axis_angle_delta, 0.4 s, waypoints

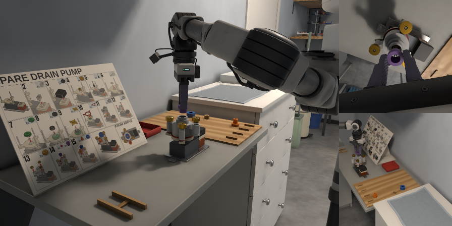R 614 18 164, 0 0 -100, 34 -94 0, 28. Base. Camera 419 858 363, 26 -93 -26, -96 -27 1

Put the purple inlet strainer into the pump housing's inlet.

position: 0.1 -0.1 -0.5; rotation: 0.62 -0.66 0.43 0.1; gripper: 1.8
base: 0.0 0.0 0.0
